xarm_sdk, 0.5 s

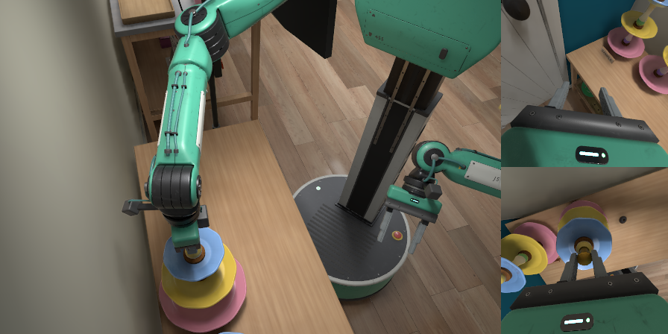R 744 -150 321, -2 -1 -100, -66 -75 2, 27. L 437 195 259, 70 17 -70, 23 -97 0, 59. Base. Camera 956 170 1051, -48 -37 -79, -62 79 1
right.set_servo_cartesian([744.5, -150.1, 321.1, 178.9, 0.6, -41.2])
right.set_gripper_position(211)
left.set_servo_cartesian([436.8, 195.4, 259.3, -179.6, -45.8, 12.9])
left.set_gripper_position(459)
base.move(0.0, 0.0, 0.0)

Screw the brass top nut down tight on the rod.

right.set_servo_cartesian([744.5, -149.9, 321.1, 179.3, -1.2, -104.5])
right.set_gripper_position(2)
left.set_servo_cartesian([436.4, 195.4, 259.5, -179.5, -45.8, 12.8])
